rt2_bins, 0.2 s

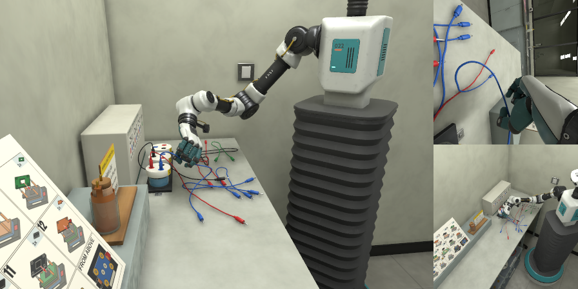R 524 -341 118, 62 -11 -78, 23 97 4, 13, tips 18 27 107, 18 67 108, 6 44 74, -10 40 66, -21 39 59. Base. Camera 1193 312 512, -75 -57 -33, -60 80 0

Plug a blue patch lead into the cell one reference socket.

0 128 128 128 128 128 128 221 128 128 128 128 128 128 128 128 128 128 128 128 128 128 128 123 122 140
